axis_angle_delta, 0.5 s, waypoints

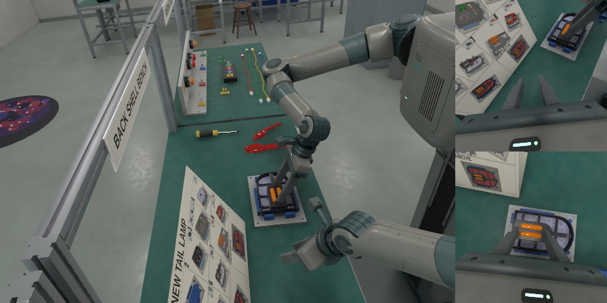R 533 10 925, 40 0 -92, 0 -100 0, 68. L 549 289 973, 36 -47 -81, -79 -61 0, 40. Base. Camera 671 804 1705, 2 -80 -60, -99 5 -10

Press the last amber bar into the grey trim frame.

right position: 0.4 0.0 1.3; rotation: 0.79 -0.62 0.04 0.4; gripper: 0.7
left position: 0.0 0.0 0.0
base: 0.0 0.0 0.0
